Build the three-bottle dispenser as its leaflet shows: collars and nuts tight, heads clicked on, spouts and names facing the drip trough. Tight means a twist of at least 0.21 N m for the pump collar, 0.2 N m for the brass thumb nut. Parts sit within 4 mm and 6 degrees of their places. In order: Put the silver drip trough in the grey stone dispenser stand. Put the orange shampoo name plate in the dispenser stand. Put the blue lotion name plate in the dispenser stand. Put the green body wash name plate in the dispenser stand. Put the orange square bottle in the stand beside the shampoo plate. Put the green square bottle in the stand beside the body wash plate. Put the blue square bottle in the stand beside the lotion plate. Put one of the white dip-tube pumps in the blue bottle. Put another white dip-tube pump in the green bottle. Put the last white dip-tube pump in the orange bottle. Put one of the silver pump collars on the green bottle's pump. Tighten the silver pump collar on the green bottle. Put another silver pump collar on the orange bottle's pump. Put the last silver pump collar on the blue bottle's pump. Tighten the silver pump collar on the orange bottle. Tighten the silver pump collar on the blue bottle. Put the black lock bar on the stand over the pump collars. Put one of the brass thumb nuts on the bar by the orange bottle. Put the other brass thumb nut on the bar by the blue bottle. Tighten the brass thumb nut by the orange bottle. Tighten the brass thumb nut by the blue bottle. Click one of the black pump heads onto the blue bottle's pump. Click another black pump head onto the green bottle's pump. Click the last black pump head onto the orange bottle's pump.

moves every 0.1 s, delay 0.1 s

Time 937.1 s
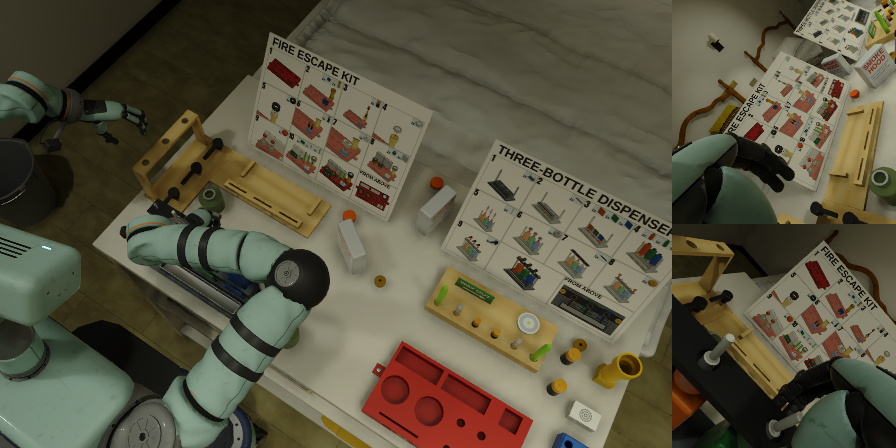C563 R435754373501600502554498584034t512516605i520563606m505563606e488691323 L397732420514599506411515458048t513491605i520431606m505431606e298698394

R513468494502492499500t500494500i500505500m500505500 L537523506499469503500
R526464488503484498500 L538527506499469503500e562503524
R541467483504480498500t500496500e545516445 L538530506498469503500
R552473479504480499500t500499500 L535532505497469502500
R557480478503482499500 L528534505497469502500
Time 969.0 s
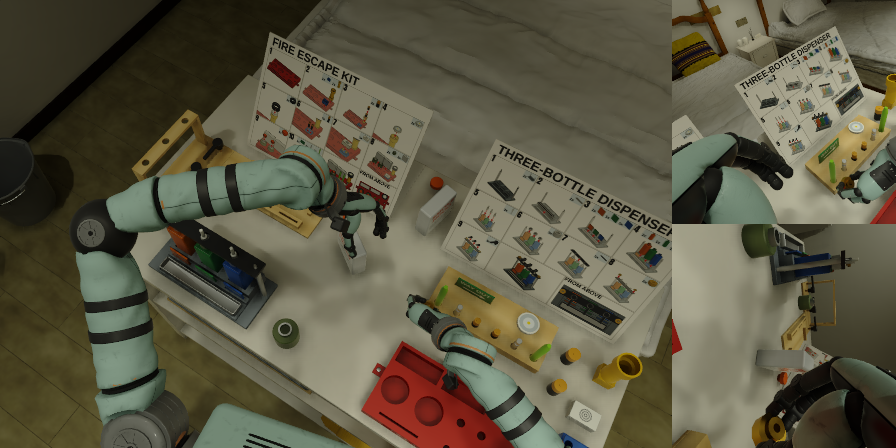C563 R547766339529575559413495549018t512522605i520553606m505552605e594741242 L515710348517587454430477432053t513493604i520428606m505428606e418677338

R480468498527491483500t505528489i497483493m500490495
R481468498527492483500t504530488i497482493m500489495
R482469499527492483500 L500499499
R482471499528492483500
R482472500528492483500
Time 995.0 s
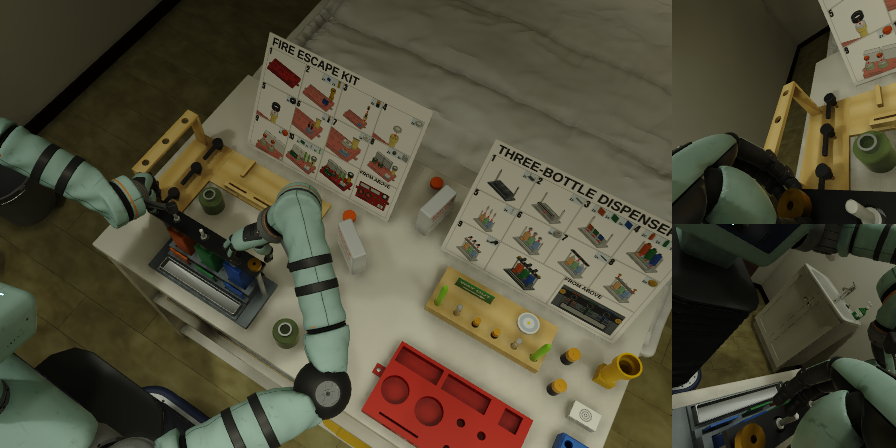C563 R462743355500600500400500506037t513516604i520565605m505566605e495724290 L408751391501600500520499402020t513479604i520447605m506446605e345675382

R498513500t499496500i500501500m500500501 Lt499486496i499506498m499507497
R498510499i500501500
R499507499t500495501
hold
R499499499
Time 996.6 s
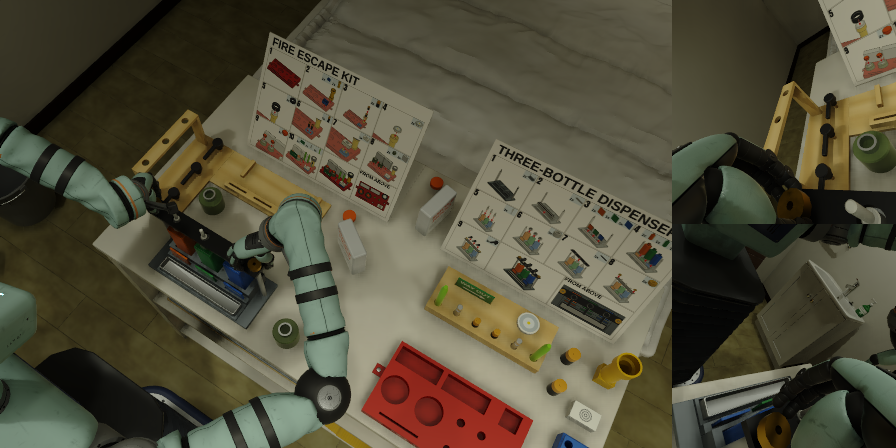C563 R462750355500600500400500506039t513514605i520565605m505565606e495728289 L408751391501600500520499402020t513479604i520447605m505446605e346675382

Rt500506500i500495500m500494500
Rt500505500i500495500m500494500
Rt500504500i500495500m500494500
Rt500504500i500495500m500494500
Rt500499500i500495500m500499499
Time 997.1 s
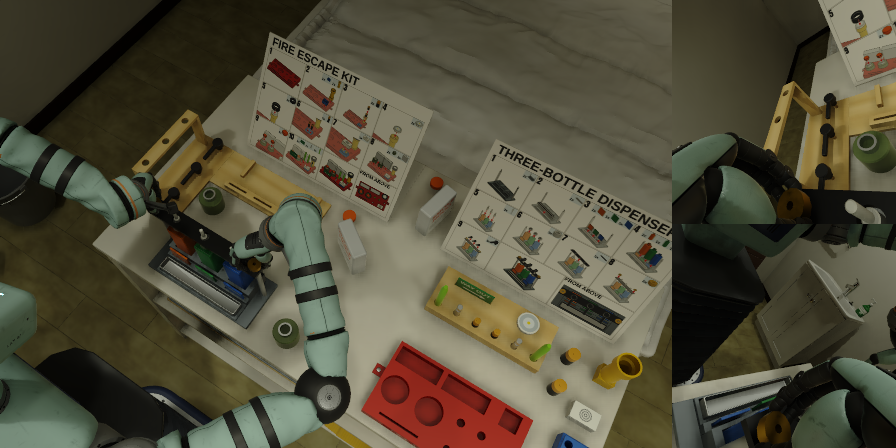C563 R462750356500600500400500506023t513521605i520557605m505556606e495728289 L408751391501600500520499402020t513479604i520447605m505446605e346675382

Rt500501500i500499500m500498499
Rt500509498i500497499m500495498 Lt500485496
R500498499t501517495i499494498m500491497 Lt500483495i498508497m500508496
Lt500481494i498509497m500509496
Ri499493498m500491497 Lt500486496i499506498m500507497
R499498499501502499500t501513497 L499498499500502500500t500484496i499507498m500508497
R498498499501511499500t501512497 L499498499500512500500t500483495
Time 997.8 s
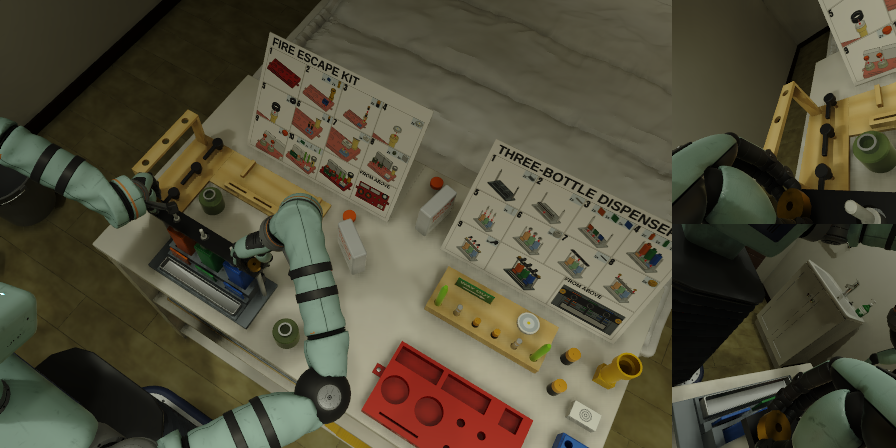C563 R462750356500600500400500506019t513524604i520556605m505555606e495728289 L408751391501600499520499402019t513478604i520447605m506447605e346675382

R499498500500523500500t501511497m500492497 L499499499501524500500t499488497i499505499m500506498
R499499500500536500500t502512496 L499499499501536500500
R499499499500546500500t502512497i499494499 L499499499500545500500t500488497
R499498499500549500500t502514496i499494498 L499499500500550500500t501487497i499506498m499507497
R500498499501549500500t502515496i499493498m499492497e507494476 L499499500500551500500t501486497i499507498m499508497
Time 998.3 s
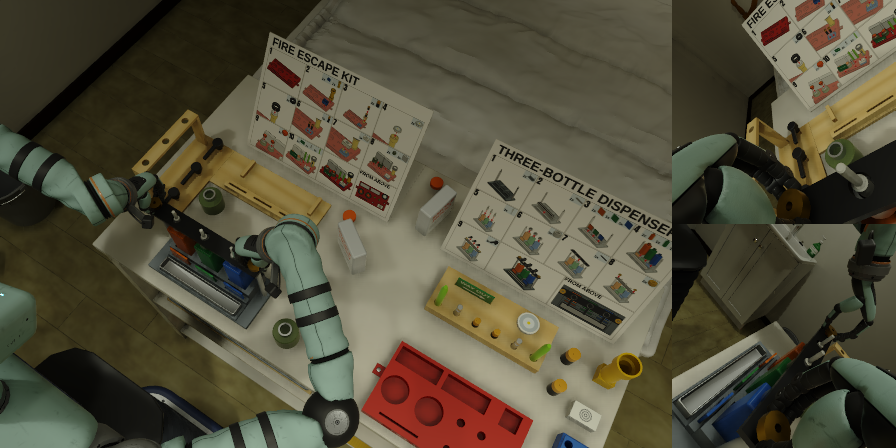C563 R462750356501600499422501563019t512523604i520555605m506554605e500728276 L408751391500600500459499409020t512478604i520447605m506446605e326686390

R500499499501550500500t503516495 L498499500500551500500t501485496
R499499499501550501500i498493498 L498499500500550499500
R499498499501550501500 L499499500500550499500
R499498500501549500500 L499499501500550499500
R499498500500549500500 L499499501499550499500
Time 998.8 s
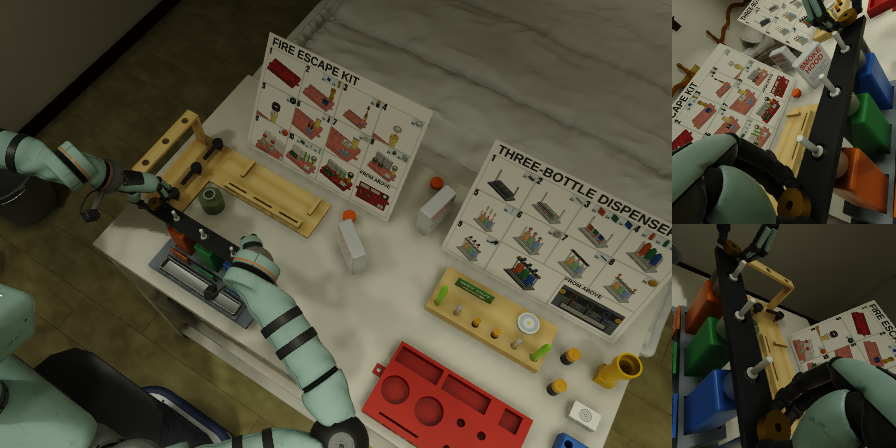C563 R462750356500600500497500600019t513524604i520555605m505554605e501721271 L408751390499600500404499473019t513478604i520447605m505446605e313695391

R499498500500550500500 L499500501499550500500
R499499500500550499500 L500500501500551500500
R499498500500548499500 L500499500499549499500
R500498500500540499500 L500499500499541499500
R500498500500530499500 L500499500500531500500t498486496i499508497
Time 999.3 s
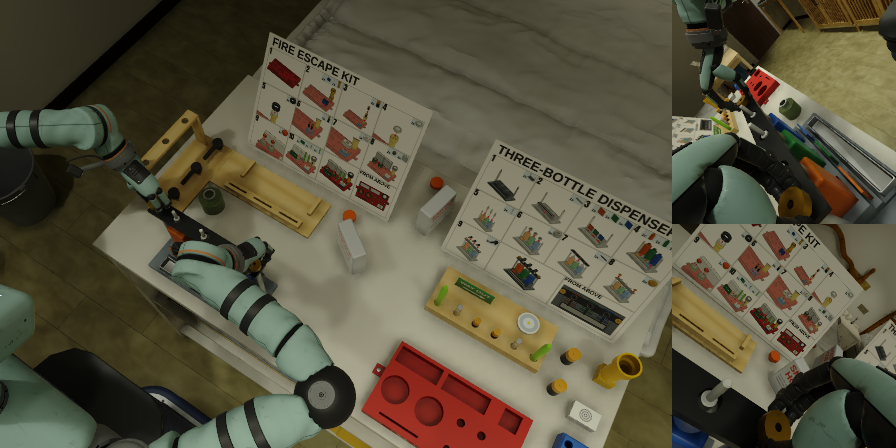C563 R462750356499600500583500556019t513523604i520555605m505554605e493703290 L408751390500600500427500569020t514478604i520446606m505446605e323708396

R500498499500517499500 L500499499500517500500
hold
hold
hold
Rt501508498i500496499m500497499 L500499500t499493499i499504499m500504499
Rt499500500i500499500m500499500 Lt501500500i500500501m500501500
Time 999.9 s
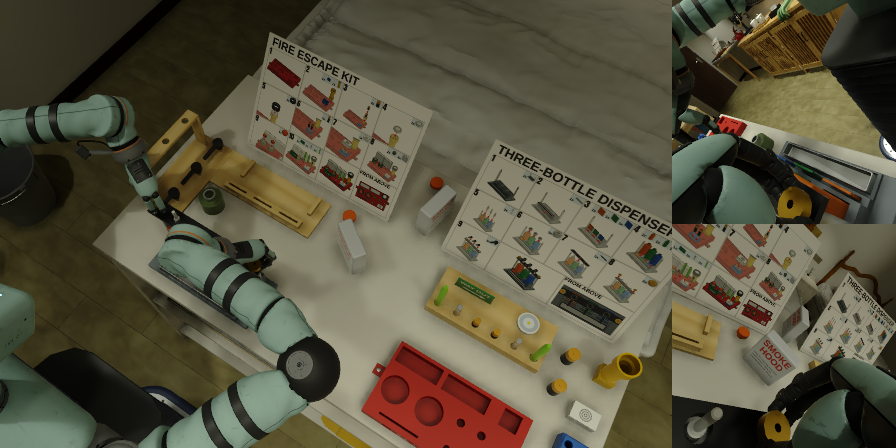C563 R462750356500600501593499537019t513523604i520555605m505554605e491698293 L408751390501600500443501582020t513478604i521446605m505446605e326710396

R500498500500499500500t500499500i500501500m500501500 L500499500500499501500t500501500i500499500m500499500
R499498500500497500500t500499500i500502500m500502500e502507500 L500499499500496501500t500502500i500499500m500498500
R499498499500488500500t500499500i500503500m500503500e508516493 L499498499500488500500i500498499m500498499
R498497499500476500500t500498500i500503500m500503500 L498497498500477499500t500502500i500497500m500497500
R498497499500463500500t500496500i500504500m500506500 L498497498500464500500t500504500i500494500m500494500e474487495
R499498498500454500500 L499498498500455500500t500503500i499495500m500495500
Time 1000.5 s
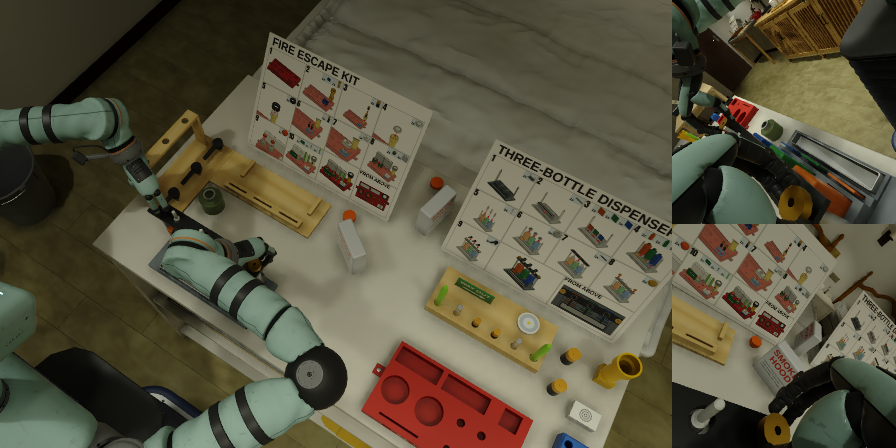C563 R461750356500600500579500561026t512520604i520558605m505558606e496708286 L408751391500600500423500564026t513481605i521442605m505442605e318706395

R501499498500451500500i500503500m501503500 L500498499501452500500i499497500
R501499498500450500500t501499500 L501498499500452499500
R500499499500450500500 L500497499500452499500
R500499500500450500500e503526485 L499498499500451499500
R500499500500450501500 L500498499500451499500
